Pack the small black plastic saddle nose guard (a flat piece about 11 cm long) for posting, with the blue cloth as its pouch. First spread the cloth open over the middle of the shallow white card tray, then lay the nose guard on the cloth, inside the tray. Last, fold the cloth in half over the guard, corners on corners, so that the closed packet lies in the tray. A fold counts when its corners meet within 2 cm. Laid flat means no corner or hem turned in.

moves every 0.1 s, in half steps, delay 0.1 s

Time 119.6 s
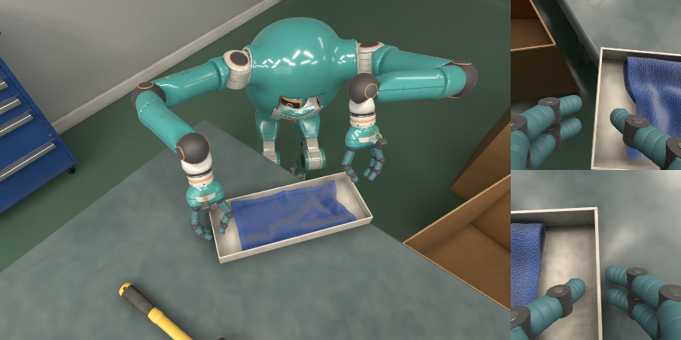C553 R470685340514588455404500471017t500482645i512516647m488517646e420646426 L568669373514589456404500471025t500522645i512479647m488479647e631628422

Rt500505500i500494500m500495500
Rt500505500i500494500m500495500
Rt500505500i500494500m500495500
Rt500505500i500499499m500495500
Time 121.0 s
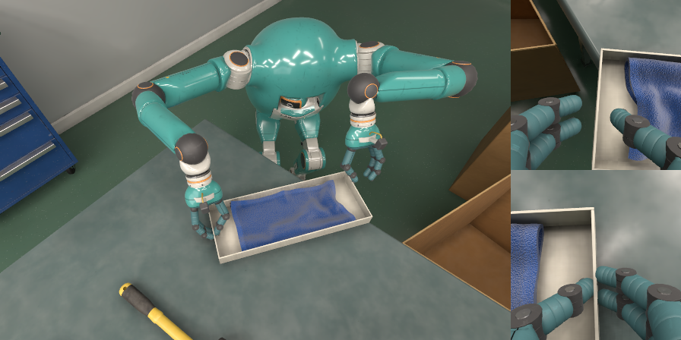C553 R469685339514588455404500471000t500492645i512507646m488507646e420647426 L568669373514589456404500471025t500522645i512479647m488479647e631628422

R448500484
R448500484
R453500487
R461500490
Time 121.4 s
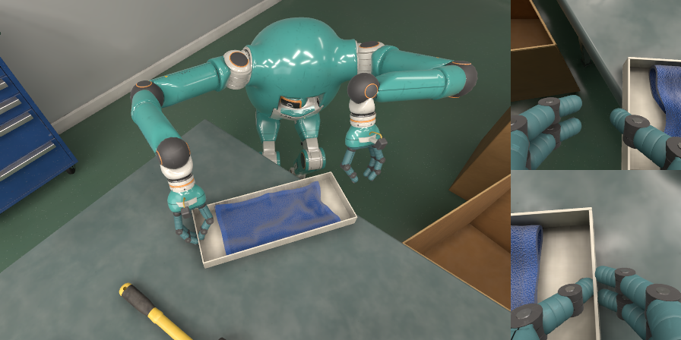C553 R458685336514588455404500471000t500491645i512507647m488508646e418647428 L568669373514589456404500471025t500522645i512479647m488479647e631628422

R475500493
R490500496
hold
R500500500
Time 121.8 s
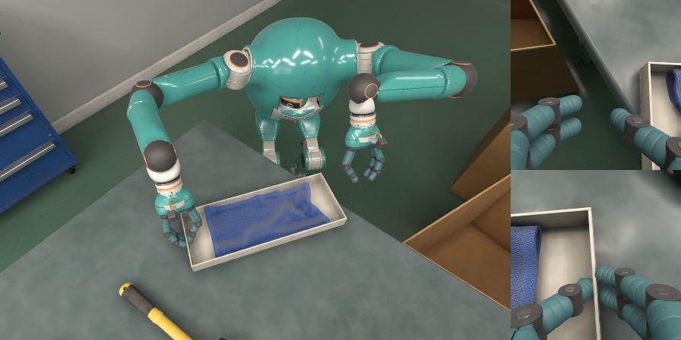C553 R453685334514588456404500471000t500491645i512507647m488508646e418647429 L568669373514589456404500471025t500522645i512479647m488479647e631628422

hold
Rt500504498i500497499m500497499
Rt500499500i500499500m500499500
Rt500498500i500502500m500502500
Rt500497500i500503500m500503500
Rt500497500i500504500m500504500
Rt500493500i500509500m500508500
Rt500491500i500511500m500509500
Rm500508500
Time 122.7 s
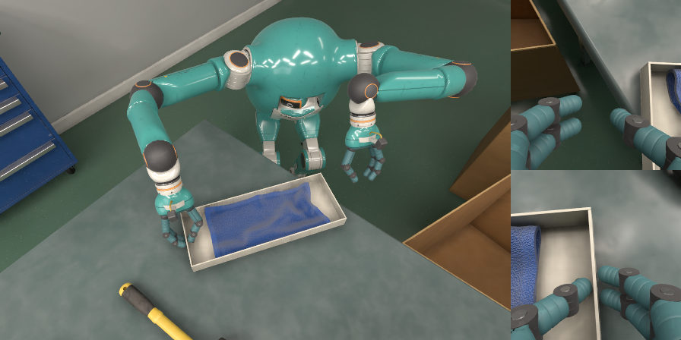C553 R453685334514589456404500471011t500485646i512513647m488513646e418647429 L568669373514589456404500471025t500522645i512479647m488479647e631628422

hold
Rt500498500
hold
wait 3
R500482504t500499500m500501500
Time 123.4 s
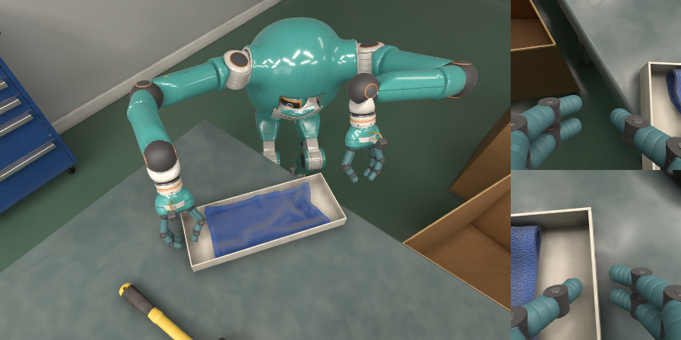C553 R453685334514589456404500471024t500479646i512520647m488520646e418647429 L568669373514589456404500471025t500522645i512479647m488479647e631628422

R497460510
R502442516
R514436523
R545450531503498503500e507480497
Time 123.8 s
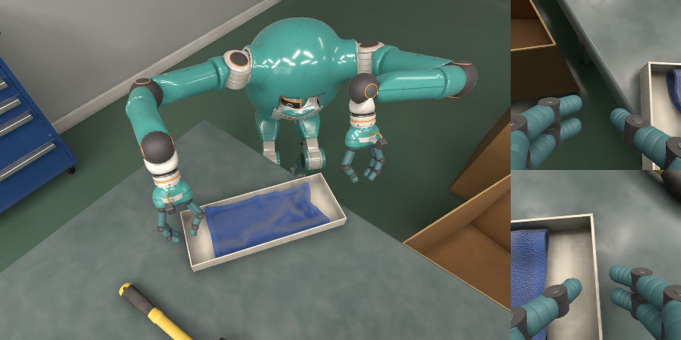C553 R453677336514588455404500471025t500478646i512520647m488521646e418645429 L568669373514589456404500471025t500522645i512479647m488479647e631628422

R578472537509496505500e517484484
R596490539509494507500e524488475 L500500500
R600498539509494507500
R600502539509494505500
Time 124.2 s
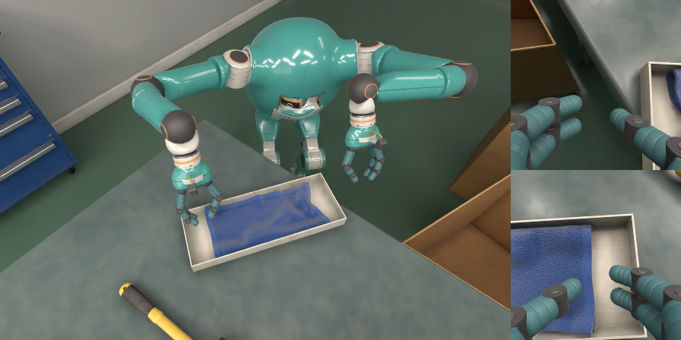C553 R470670345511591460405497468025t500478646i512520647m488521646e423641425 L568669373514589456404500471025t500522645i512479647m488479647e631628422

R600502539509494505500
R600502539510494504500
R602502538510494504500
R602504538509494507500
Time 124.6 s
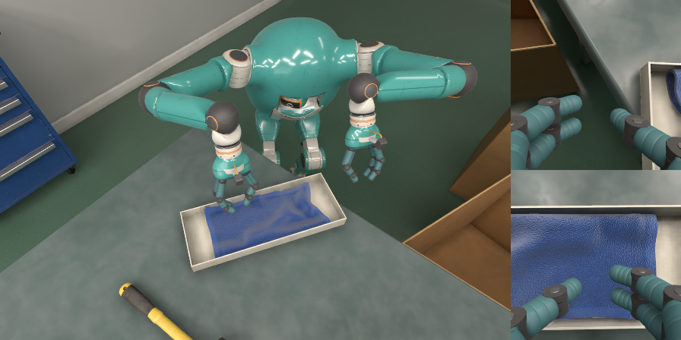C553 R489670353509594466407496464025t500478646i512520647m488521646e430640418 L568669373514589456404500471025t500522645i512479647m488479647e631628422

R600502539509494507500e564486461
R600502539509494505500
R600502539509494505500
R603504540509494505500
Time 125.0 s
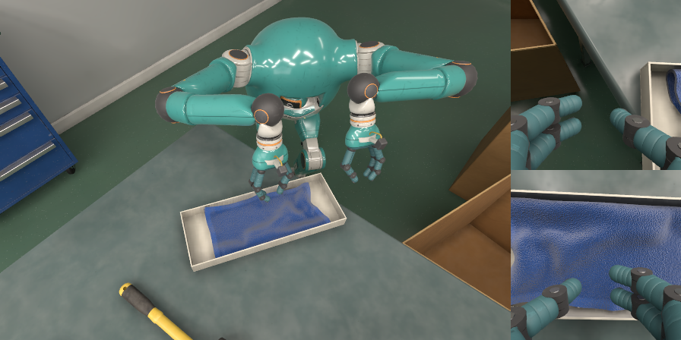C553 R511671362506596472409494460025t500478646i512520647m488521646e444638409 L568669373514589456404500471025t500522645i512479647m488479647e631628422

R598502538509494505500
R580502532509494505500
R559502523506496504500
R533502512503498501500
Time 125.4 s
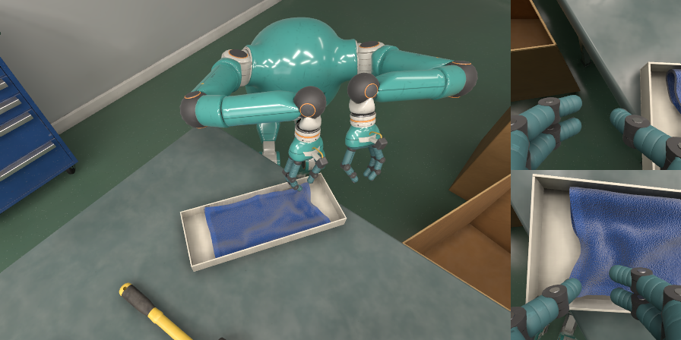C553 R532671370502598479411492455025t500478646i512520647m488521646e462636403 L568669373514589456404500471025t500522645i512479647m488479647e631628422

hold
hold
hold
hold
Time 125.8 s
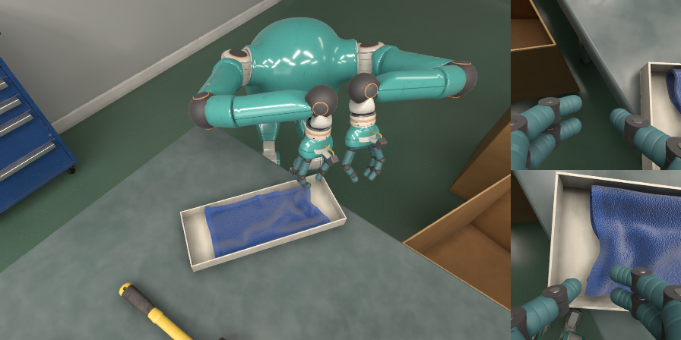C553 R536671372502598480411492455025t500478646i512520647m488521646e466636402 L568669373514589456404500471025t500522645i512479647m488479647e631628422

R477498490497500499500i500501500 L481500495500500496500t500496500i500504500m500504500
R451498481497502497500 L462502492501500493500t500495500i500505500m500505500
R426498472494504496500 L465502493i500505500
R413498466493504494500e418506527 L481500497501498497500t500495500i500505500m500505500
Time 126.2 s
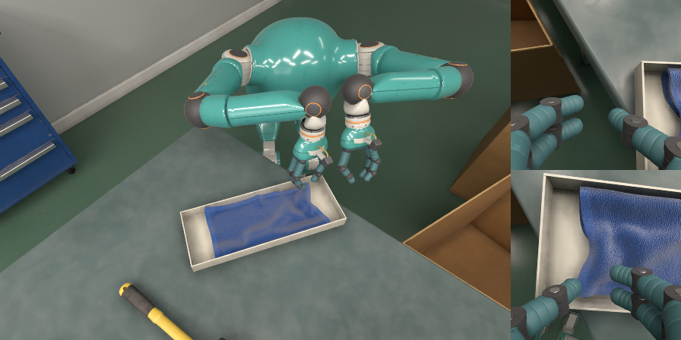C553 R529671369503597478411493455026t500478646i512521647m488521646e457637404 L563669372516588456404504471019t500518645i512482647m488483647e625627419

R407498462493504494500e418506531 L476500495500498496500t500495500i500505500m500505500
R402498462491504495500e425510533 L459502491501500493500i500505500m500505500
R402498462491504495500e427506538 L452502489503500492500t500494498i500506498m500505498
R405500463491504495500 L455502490503500492500t500499500i500502500m500502500
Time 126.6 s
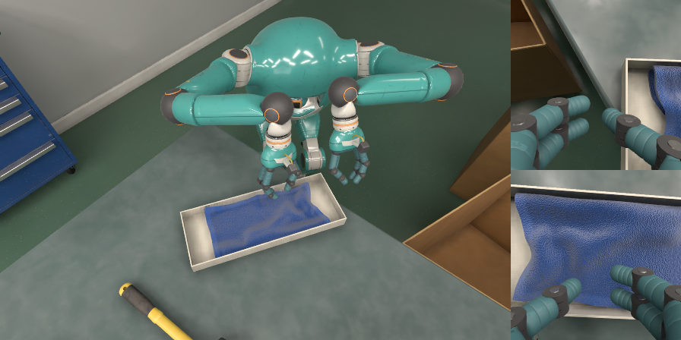C553 R508671360507596472409494459026t500478646i512521647m488521646e440639411 L557669370520588458405508470008t500513645i512488647m488488647e615626416

R407496462491504493500 L455500490501500493500t500494497i500505498m500505498
R405498463493504494500 L453502491501500491500t500502501i500499501m500498501
R405498463493504494500 L452502489503500490500t500501501m500499501
R405498463491504495500 L454502488503500492500
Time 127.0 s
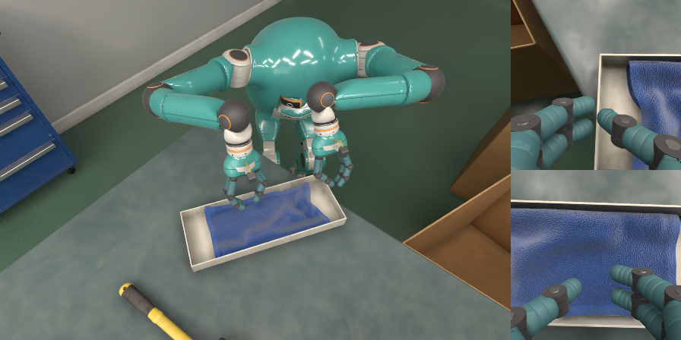C553 R490670353510594467408496461026t500478646i512521647m488521646e430640418 L548670369525588459405513470001t500510644i512491646m488491645e605626415

R405498463491506495500 L455502490501500493500
R405498463491506495500 L455502490501500493500
R405496463491504493500 L460502492501500493500
R410498463491504495500 L467500494500500496500
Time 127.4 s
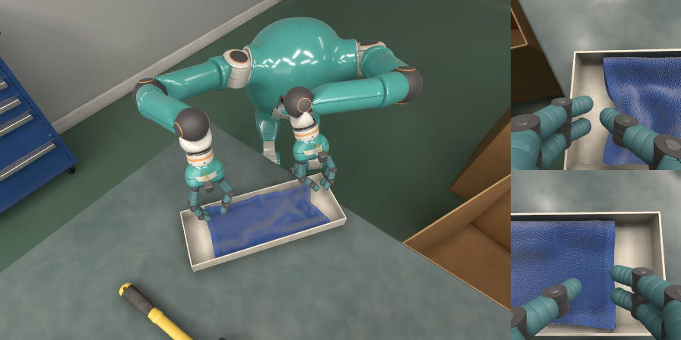C553 R469670345513591461406498465026t500478646i512521647m488521646e422642425 L538670366531587461407520470006t500512645i512489647m488489647e591626414

R424498468492504497500 L472500494500500496500
R443498478494502496500 L476502495500500496500
R469500489 L486502497
R490500497
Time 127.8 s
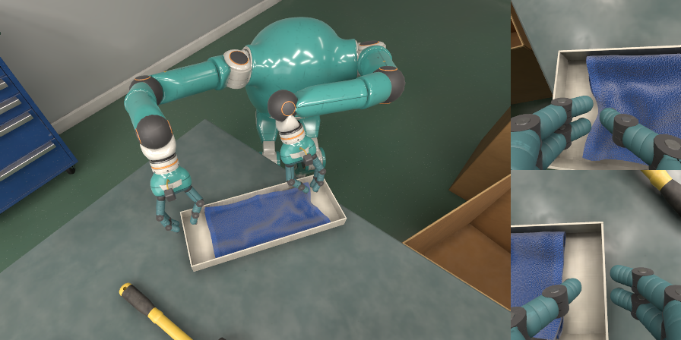C553 R453669338516589456406500467026t500478646i512521647m488521646e418643429 L532670365534586462408524470006t500512645i512489647m488489647e581627415

hold
hold
R502524495 L497504497
R504544490 L495510493
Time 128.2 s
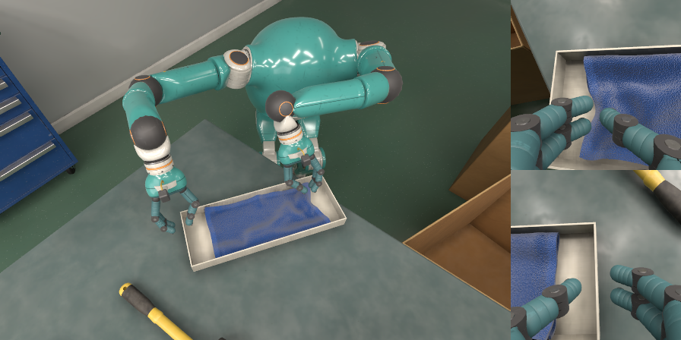C553 R451669337516588456406501467026t500478646i512521647m488521646e418643429 L531670365534586462408524470006t500512645i512489647m488489647e581627415

R504546490e498508501 L493516492
R503534492e499500503 L493520492
R504532494e498506501 L491520493
R503534492 L492520490
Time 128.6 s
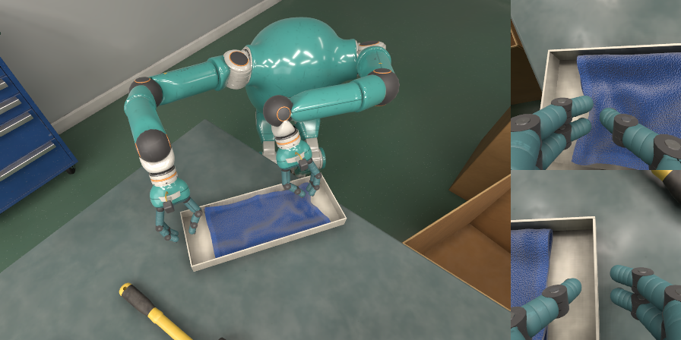C553 R452678335516588456406500467026t500478646i512521647m488521646e418644429 L530673364534586462407524470006t500512645i512489647m488489647e579629415

R501530493 L493516492
R500522496 L496512495
R501510497 L497506497
hold
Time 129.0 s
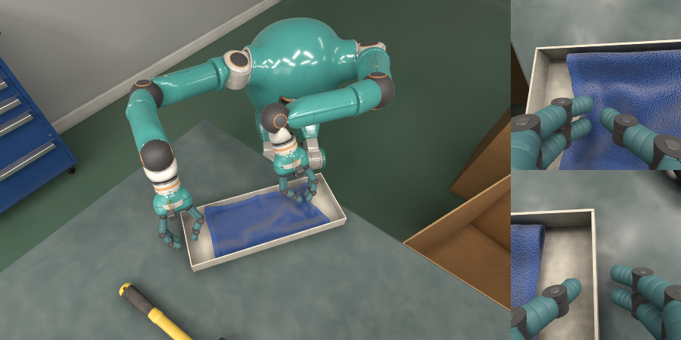C553 R452684334516588456406501467026t500478646i512521647m488521646e418647429 L528677362534586462408524470006t500512645i512489647m488489647e577631415

R500500500
hold
Rt500505500i500495500m500496500
Ri500494500
Rt500505500m500495500
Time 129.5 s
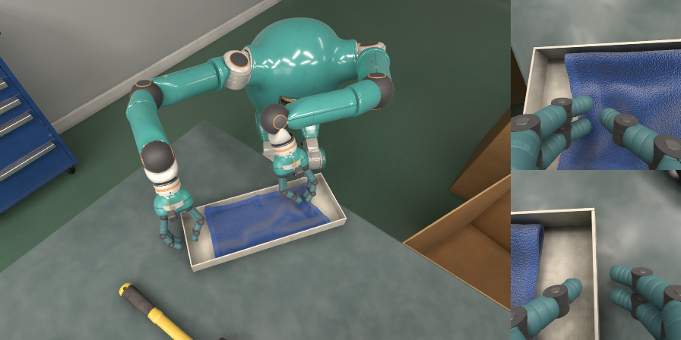C553 R453685334516588456406500467020t500481646i512518647m488519646e418647429 L528677362534586462407524470006t500512645i512489647m488489647e577631415

Rt500505500i500494500m500495500
Rt500505500i500494500m500495500
Rt500505500i500494500m500495500
Rt500505500i500494500m500495500
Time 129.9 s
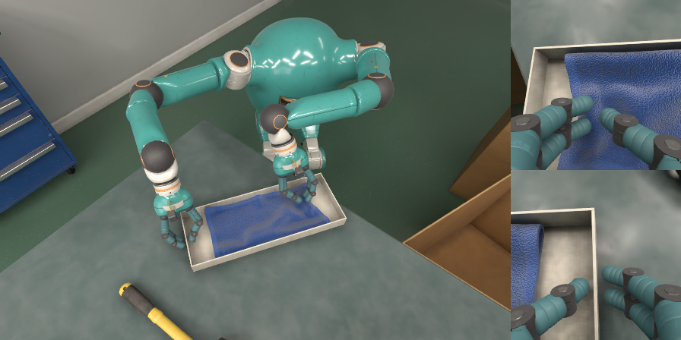C553 R453685334516588456406500467010t500486646i512513647m488514646e418647429 L528677362534586462407524470006t500512645i512489647m488489647e577631415

Rt500505500i500494500m500495500
Rt500505500i500494500m500495500
Rt500505500m500495500
Rt500500499i500499499m500495500
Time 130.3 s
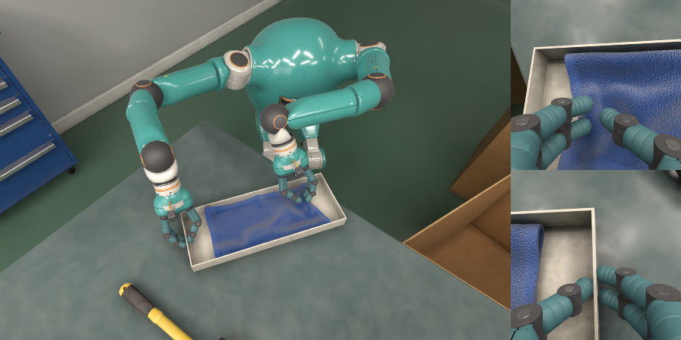C553 R453685334516588456406500467000t500491646i512508648m488508647e418647429 L528677362534586462407524470006t500512645i512489647m488489647e577631415

Rt500504498i500495498m500498499
Rt500507496i500493496m500497497
Rt500511495i500491496m500496497
hold
R500500500i500492497m500495498
Rt500509496
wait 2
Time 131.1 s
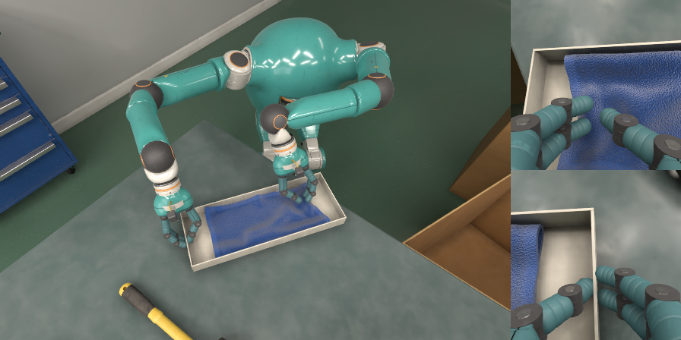C553 R453685334516588456406500467000t500491645i512507647m488507646e418647429 L528677362534586462407524470006t500512645i512489647m488489647e577631415

L499506498
L497512499
L493516499
L490518497
L487520495
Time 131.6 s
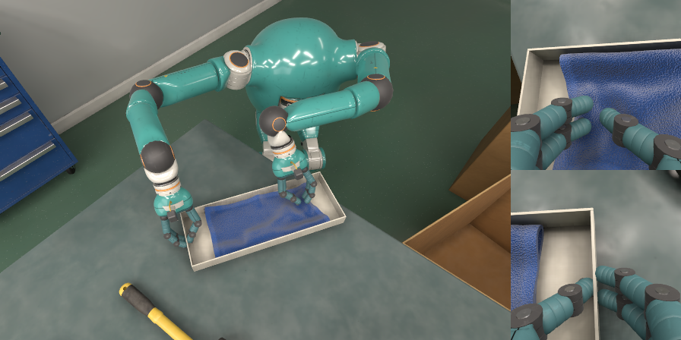C553 R453685334516588456406500467000t500491645i512507647m488507646e418647429 L527680362534586462407524470006t500512645i512489647m488489647e575633415

L487518495
L487514495
L488510496
L490508497
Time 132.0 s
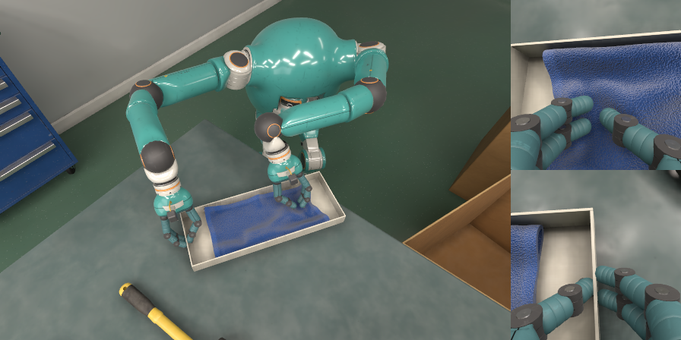C553 R453685334516588456406500467000t500491645i512507647m488507646e418647429 L524683360534586462408524470006t500512645i512489647m488489647e572636415

L492506497
L497504497
hold
hold
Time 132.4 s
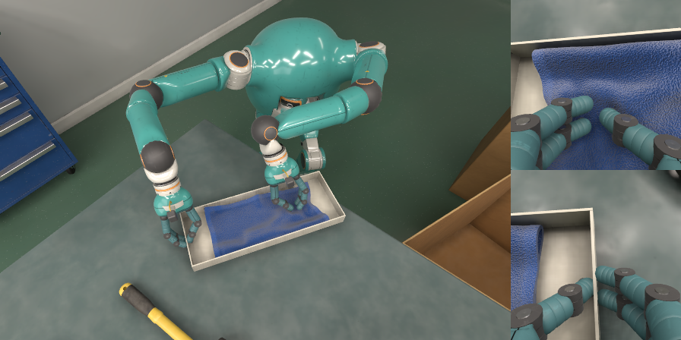C553 R453685334516588456406500467000t500491645i512507647m488507646e418647429 L523685360534586462408524470006t500512645i512489647m488489647e571636415

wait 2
L500502500
L500506500
L500508500
L500510500
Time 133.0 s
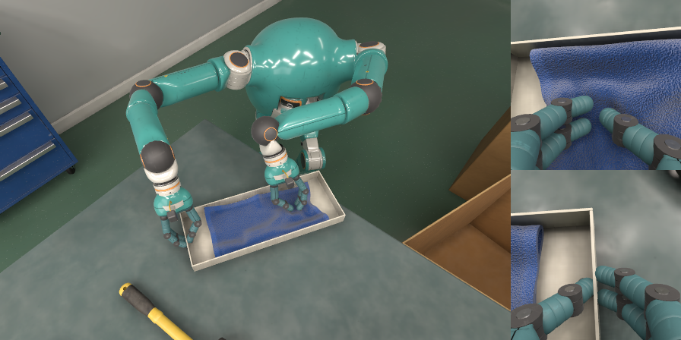C553 R453685334516588456406500467000t500491645i512507647m488507646e418647429 L523685360534586462407524470006t500512645i512489647m488489647e571636415

L500508500
L500498500
hold
Lm500501500
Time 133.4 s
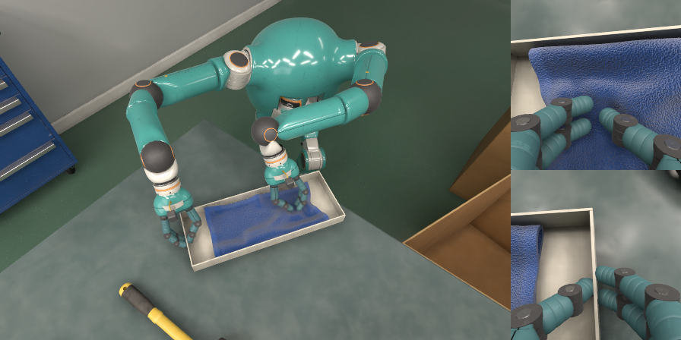C553 R453685334516588456406500467000t500491645i512507647m488507646e418647429 L523685360534586462407524470006t500512645i512489647m488489647e571637415

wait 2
Lt500501501
L503500501
L505500502m500501499
L510500503t500501500
L514502503502500499500
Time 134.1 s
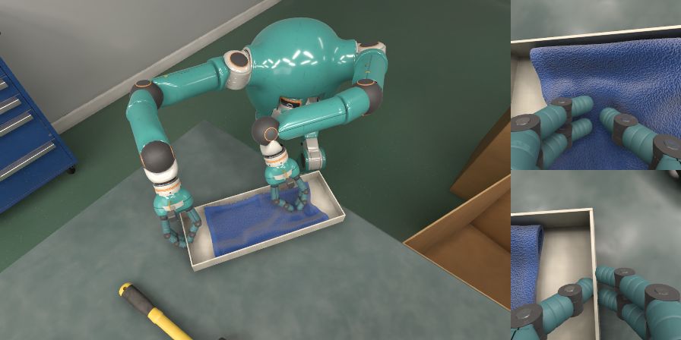C553 R453685334516588456406500467000t500491645i512507647m488507646e418647429 L524685360534586461407524471006t500513646i512489647m488490646e572636415

L516502507m500499500
L516500507
L517500506t500499500m500498501
L517502506
